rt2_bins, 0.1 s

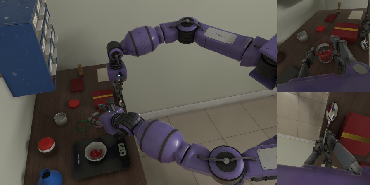R 666 -505 879, 0 0 -100, 100 3 0, 7. L 788 -323 915, 46 -73 -50, -85 -53 0, 56. Camera 763 359 1662, -17 -71 -68, -97 24 -1

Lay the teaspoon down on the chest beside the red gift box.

0 128 128 128 128 128 128 255 128 128 128 128 128 128 165
